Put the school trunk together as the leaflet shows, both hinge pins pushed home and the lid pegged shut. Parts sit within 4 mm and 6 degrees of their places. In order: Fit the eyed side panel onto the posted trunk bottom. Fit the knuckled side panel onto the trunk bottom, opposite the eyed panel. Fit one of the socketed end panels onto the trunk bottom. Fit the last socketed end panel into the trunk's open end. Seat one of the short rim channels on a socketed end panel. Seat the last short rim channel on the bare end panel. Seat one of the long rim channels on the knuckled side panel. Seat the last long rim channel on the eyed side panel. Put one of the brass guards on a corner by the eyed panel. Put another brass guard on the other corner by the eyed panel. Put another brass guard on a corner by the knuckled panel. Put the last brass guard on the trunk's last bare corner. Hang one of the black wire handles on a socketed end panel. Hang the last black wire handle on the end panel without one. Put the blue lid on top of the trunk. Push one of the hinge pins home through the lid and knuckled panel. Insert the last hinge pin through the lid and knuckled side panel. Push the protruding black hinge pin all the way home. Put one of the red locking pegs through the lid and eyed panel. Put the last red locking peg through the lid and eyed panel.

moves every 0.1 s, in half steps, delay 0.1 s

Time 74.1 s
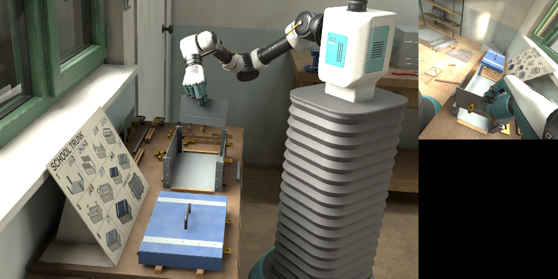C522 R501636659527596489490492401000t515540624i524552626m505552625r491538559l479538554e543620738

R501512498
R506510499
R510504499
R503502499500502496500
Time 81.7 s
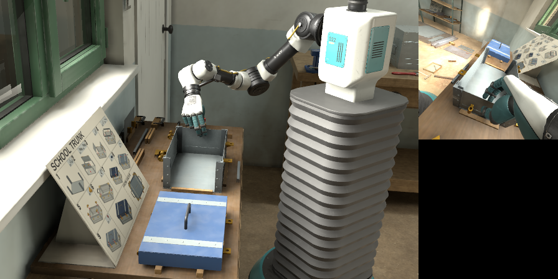C522 R500663659529595490489493401014t515532624i524562625m506561625r490539563l479538557e552632731

R501472498
R501482498l500501501
hold
Rl500501501
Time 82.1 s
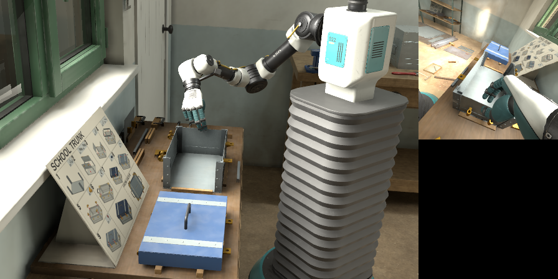C522 R500658659528595490488493401014t514532625i524561625m507561625r490540566l479538558e551630733

hold
hold
R486486508499512502500t501489500i500511500m500512500
R466476517498522503500
R448470527499534506500
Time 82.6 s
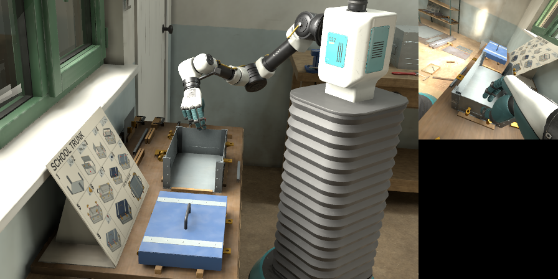C522 R498656660528595488484492402024t515527625i524566625m507566626r490540566l478539559e551630733

R440472531496538507500
R438478532496542507500
R436484531495542504500
R438492532494544501500
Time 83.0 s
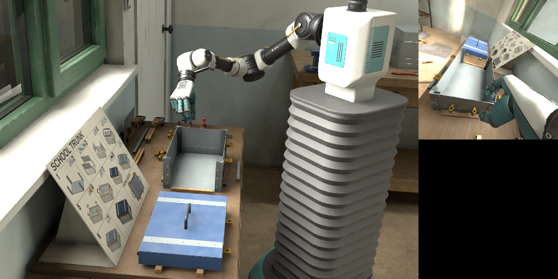C522 R485652666519596479457489410036t515521625i524572625m507573625r490540566l478539559e549621744

R437496534494544501500
R438500535492542502500
R438502535492542502500
R438502535491542499500
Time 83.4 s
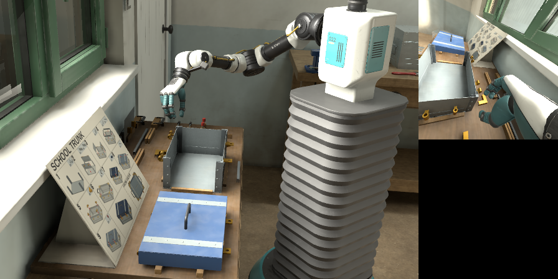C522 R474652672513595471437485424036t515521625i524572625m507573625r490540566l478539559e549618748

R439504537491542499500
R439504537489542498500
R441504538488542500500
R441502538487542499500
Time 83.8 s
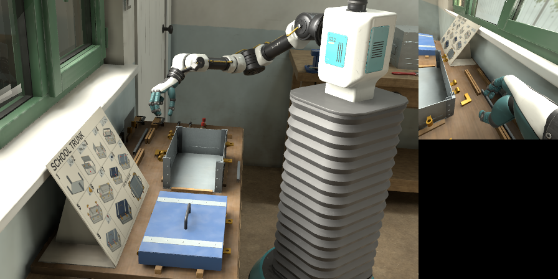C522 R461653679505592462418482446036t515521625i524572625m507573625r490540566l478539559e550617749

R440504540485542498500
R440504540486540496500
R438504539484540495500
R438502539483540497500
